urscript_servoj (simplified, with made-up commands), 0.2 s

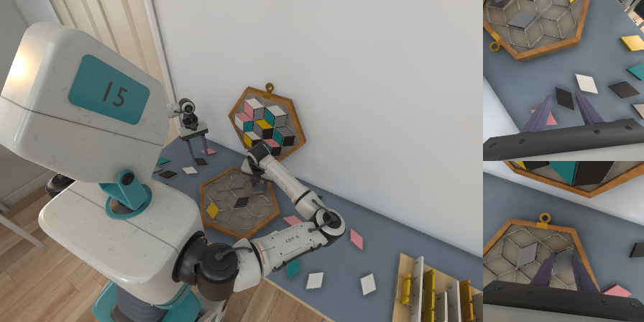R joints 78 42 -77 108 -109 91 59, 496 -165 57, 24 2 -97, 9 -100 0, 43. L joints 86 33 -86 70 -80 89 -86, 538 176 48, -13 -20 -97, -84 55 0, 59. Torso joints 314. Base. Camera -75 -358 834, 62 31 -72, 45 -89 0
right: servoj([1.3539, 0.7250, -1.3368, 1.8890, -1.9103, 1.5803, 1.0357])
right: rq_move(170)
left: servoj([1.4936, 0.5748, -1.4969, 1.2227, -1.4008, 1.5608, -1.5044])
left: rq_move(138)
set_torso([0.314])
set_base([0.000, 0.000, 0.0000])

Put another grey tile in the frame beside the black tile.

right: servoj([1.3391, 0.7261, -1.3448, 1.8826, -1.9257, 1.5645, 1.0309])
right: rq_move(189)
left: servoj([1.4642, 0.5751, -1.5044, 1.2229, -1.4162, 1.5273, -1.4926])
